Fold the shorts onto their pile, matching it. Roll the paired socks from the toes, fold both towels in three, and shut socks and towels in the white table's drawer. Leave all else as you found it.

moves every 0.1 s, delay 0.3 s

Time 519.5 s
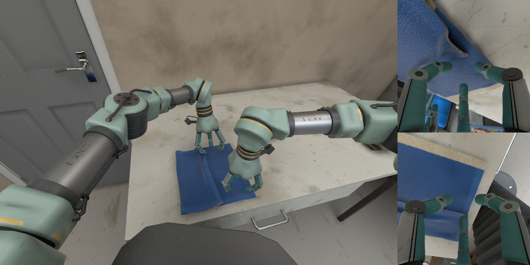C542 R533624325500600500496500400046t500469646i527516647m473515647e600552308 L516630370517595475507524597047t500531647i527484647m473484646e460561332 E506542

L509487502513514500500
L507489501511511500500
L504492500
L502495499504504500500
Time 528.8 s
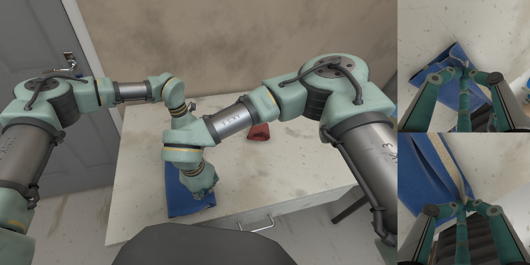C542 R505622320522596518573496431001t500491645i507507646m493499645e558538318 L496621364529595493595472511004t500509646i507494647m490496645e423552329 E506542

R490510496500488493500 L490510496505513493500
R491511496499488492500 L491511497505512493500
R492511496499489492500 L492512496505512493500
R493511497499490492500 L492512497505511494500
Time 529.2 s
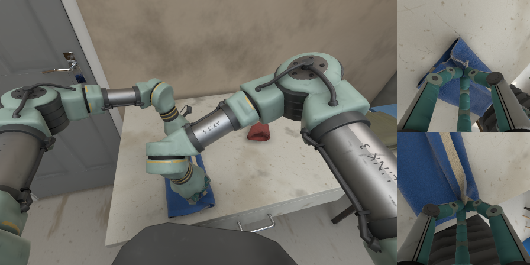C542 R500625319527594522582489444001t500491645i507507646m493499645e545538318 L491625363536593492593464493004t500509646i507494647m490497645e414557326 E506542

R494511497500491493500 L493512497504510494500
R495510498500492494500 L494510498504509495500
R496509498500493496500 L496509498503507496500
R498506498500494497500 L498506498502505497500
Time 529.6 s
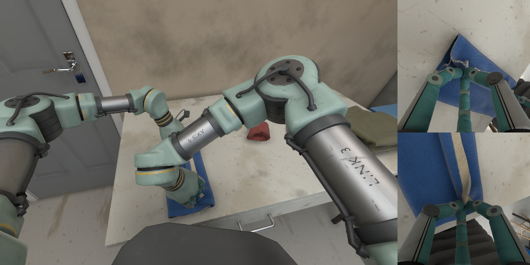C542 R498629319533591524587481454001t500491645i507507646m493499645e538539317 L488629363541591492588458480003t500509646i507494647m490497645e410561325 E506542

R499504498
L500501499501502499500
L500500499
hold
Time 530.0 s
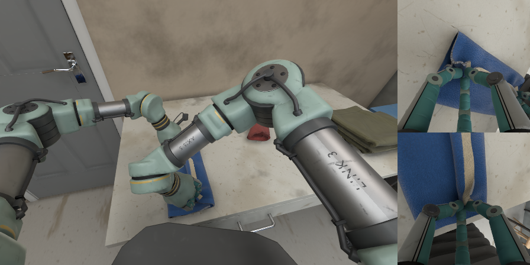C542 R497631318535590526589477460001t500491645i507507646m493499644e534540316 L487631362544589491585455473003t500509646i507494647m490497645e408564324 E506542

hold
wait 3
R502499499 L502499499
hold
hold
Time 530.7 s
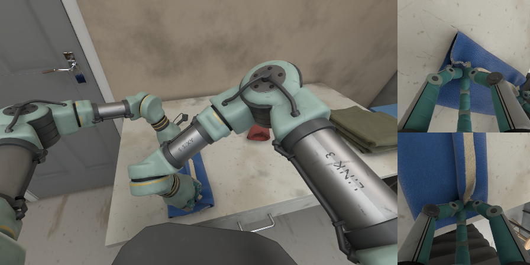C542 R496632318535590527589477461001t500491645i507507646m493499644e533540316 L487632362545589491585455472003t500509646i507494647m490497645e408564323 E506542

hold
hold
R501499499
hold
hold
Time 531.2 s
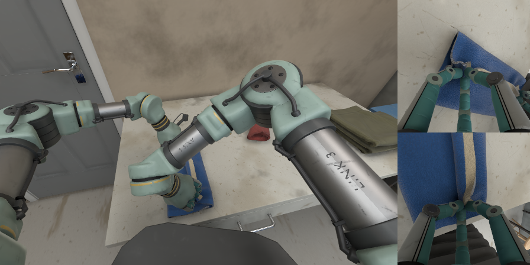C542 R497632318535590527589477461001t500491645i507507646m493499644e533540316 L487632363545589491585455472003t500509646i507494647m490497645e408564324 E506542

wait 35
R500499498499500500500m530487474 L500498498500500501500
R498499498498500501500t500517489i477483480m524490481 L498499498500500502500t500479486i474518477m525512480
R496499497498500503500t500500497i495494493m505501495 L496499498501500504500t500498495i494506492m507501494
R494499497497500504500t500482501i515505500m485513501 L494499498501500505500t500517499i515494499m488490500
R493499496497500505500t500478502i520508501m479516502 L493499498501500506500t500521500i520491500m483487501
R492499495496500505500t500478503i522510502m478519504 L492499499501500506500t500522502i522489502m481486503
R492500495496500505500t500491501i511506501m489509502 L491499499502500506500t500510501i511494501m490494502
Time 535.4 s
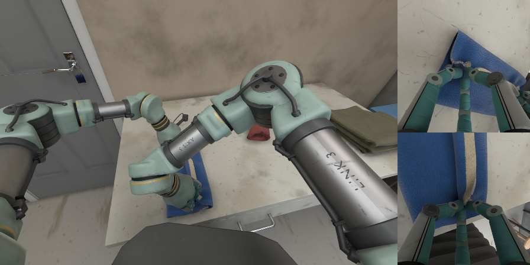C542 R496632318534591525589478461003t500490644i508507645m492498643e534541317 L486632362543590491586457472006t500511645i508494646m489497644e408563324 E506542

R491500495496500506500m497503501 L490498498502500507500t500502501m497498501
R491499494496501506500t500501500 L489498498502500507500
R490498494496501506500i499500500m501499500 L489498498502501508500
R490498494496501506500t500501500 L488498498502501508500t500499500
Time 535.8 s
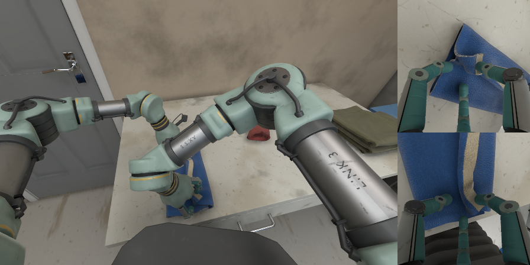C542 R493632317529593521590481462048t500468647i528516646m472516646e536543317 L484632362537593493588463472049t500533646i528484646m472484647e408561324 E506542

R489498494495501507500 L488498498502502508500
R488498494495502507500 L488498498502502508500
R488498494495502507500 L487498498502502508500
R487498494496502507500 L487497498502501508500
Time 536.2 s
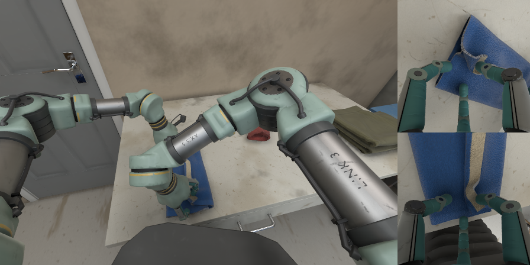C542 R490632315524596518591484462047t500468647i527516646m473516647e537544318 L480632362530595494590469470047t500531647i527484646m473484647e408558324 E506542

R487498494496502507500 L486498497502501508500
R487498494496502507500 L486497497502502508500
R486496494496503506500 L487496497502503507500
R485495494497504505500 L487494496501503507500
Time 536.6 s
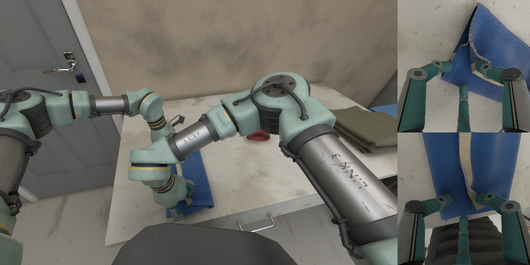C542 R485632313516598512591490461046t500469647i527516646m473515647e539547319 L475632362521598496592479468047t500531647i527484646m473484647e408555324 E506542

R485493494497504505500 L487492497501503506500
R487492494497504505500 L486491496501503506500
R491490496497505505500 L485490496501503505500
R496486498498506504500 L485487494501504504500
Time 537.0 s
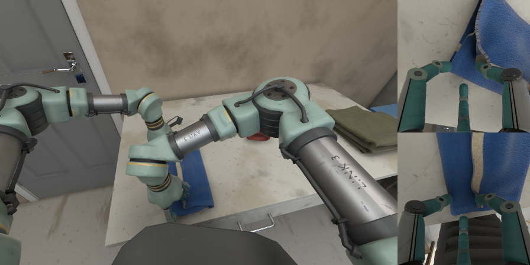C542 R481631312510599507591494458046t500469647i527516646m473515647e539549319 L471631361514599497593486465047t500531647i527484646m473484647e407552323 E506542

R500481500499507503500 L484484492501504503500
R504475501499507502500 L483480490501504502500
R506471502499508502500 L482475487501504502500
R508469503499508502500 L481472485501504502500
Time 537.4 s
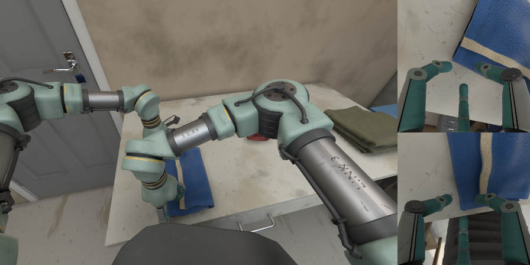C542 R477628311506600504588497453046t500469647i527516646m473515647e541549319 L466628360509600498592491462047t500531647i527484646m473484647e405548322 E506542

R511470504499509502500 L482470484501504502500
R516473504499510502500 L483471484500504502500
R523476505499511502500 L485472485
R534479506500512501500 L487476487500502501500
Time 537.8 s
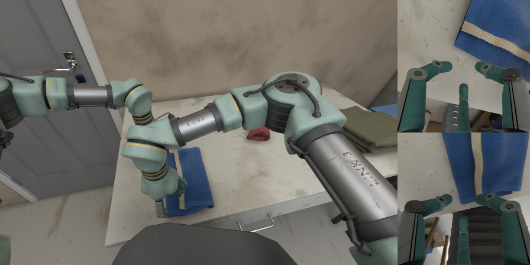C542 R479620312504600503584498446046t500469647i527516646m473515647e545544319 L460621357507600499590493458047t500531647i527484646m473484647e399543318 E506542

R544480508500513501500 L490480489500502501500
R554481510500514501500 L494486492
R560481512499515501500
R565483513499515501500
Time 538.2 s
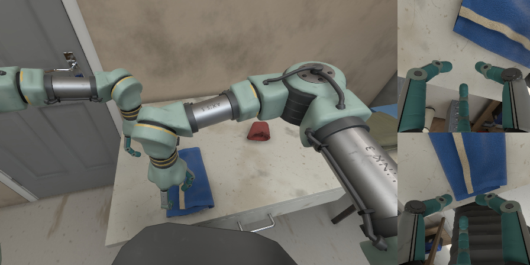C542 R486613314502600502577499437046t500469647i527516646m473515647e556540319 L455613353506600499589495455047t500531647i527484646m473484647e395539314 E506542

R566484513499514501500
R564486512499513501500
R559488511499512501500
R551491509500510500500
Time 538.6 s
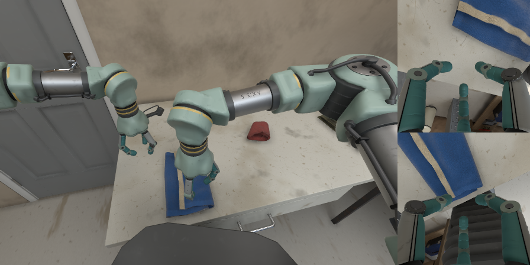C542 R504607318501600501566500425046t500469647i527516646m473515647e576537316 L453611352505600499589495454047t500531647i527484646m473484647e394538313 E506542

R541493507500507500500
R527495504500505500500
hold
hold
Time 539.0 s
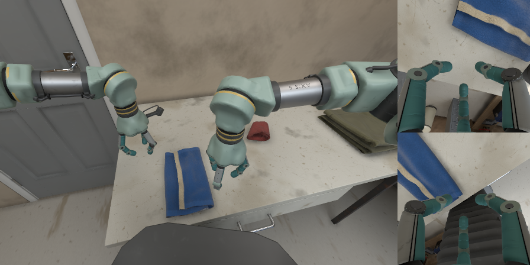C542 R522604321500600500557500418046t500469647i527516646m473515647e592536310 L453611352505600499589495454047t500531647i527484646m473484647e394538313 E506542

hold
hold
R498500499500502500500t500495500i504502501m496502500 L503499500500496500500t500504500i503498501m497498500
R495501499501504499500 L505499500500491500500t500505500m496498500
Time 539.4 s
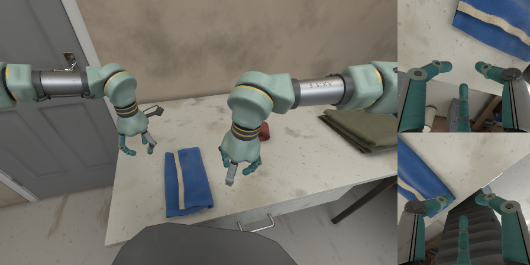C542 R527603322500600500554500416046t500469647i527516646m473515647e595535308 L453611352505600499589495454047t500531647i527484646m473484647e394538313 E506542

R492502499501506499500m497502500 L508499501499487499500i503498500
R490502498501507499500i502501500 L509500502499485499500
R489502498501508499500 L510500503499483499500
R488503498501509499500 L511500503499481500500
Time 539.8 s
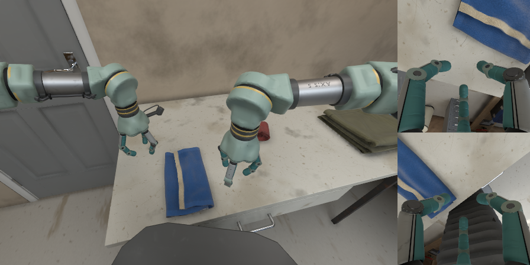C542 R525604322500600500551500414054t500464647i530518647m469517647e594536309 L454611352505600499592495460055t500535647i530483647m470482647e394538313 E506542

R487504498501510499500 L513501503499480500500
R486504498501511499500 L513501502498479500500
R485505498501512499500 L514501503498478499500
R485505498502512499500 L514501503498477499500
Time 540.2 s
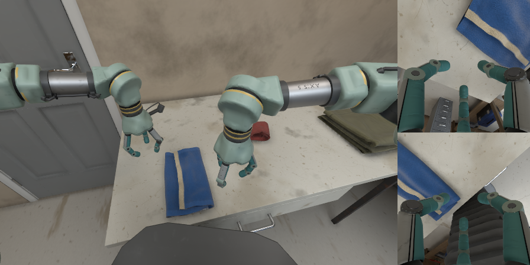C542 R522605322502600501543500410056t500464647i531518647m469518647e590536311 L457611353506600499597494478056t500536647i531482646m469482647e397539315 E506542

R484505497502512499500 L515502504498476499500
R484505497502512499500 L515503503498475499500
R484506498501513499500 L515503504499474499500
R484507498501513499500 L515503504499474499500
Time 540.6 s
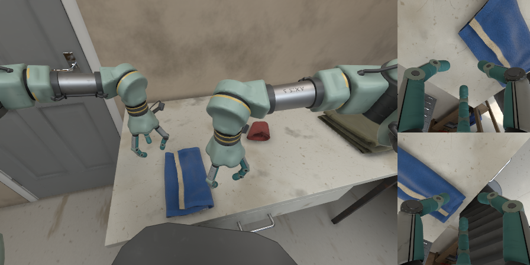C542 R517607322503600502531501405056t500464647i531518647m469518647e584538314 L462612354507600498600493502056t500536647i531482646m469482647e399541317 E506542

R484507498501513499500 L515503504499474499500
R483507498502513499500 L515503504498474499500
R483507498502513499500 L515504504498475499500
R483508498502513499500 L516504504498475500500
